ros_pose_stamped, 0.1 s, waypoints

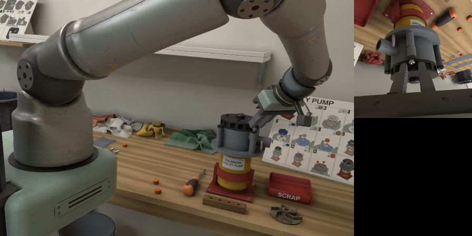R 480 -276 241, 37 56 -74, -82 57 1, 19. Base. Camera -325 -480 448, 84 48 -25, 51 -86 7
pose: {position: {x: 0.4800, y: -0.2759, z: 0.2414}, orientation: {x: -0.430, y: 0.829, z: 0.172, w: 0.314}}
gripper: {position: 0.0186}
base: {forward: 0.0000, left: 0.0000, turn_left: 0.000}

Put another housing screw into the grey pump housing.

pose: {position: {x: 0.4784, y: -0.2538, z: 0.2823}, orientation: {x: -0.429, y: 0.828, z: 0.175, w: 0.316}}
base: {forward: 0.0000, left: -0.0002, turn_left: 0.000}
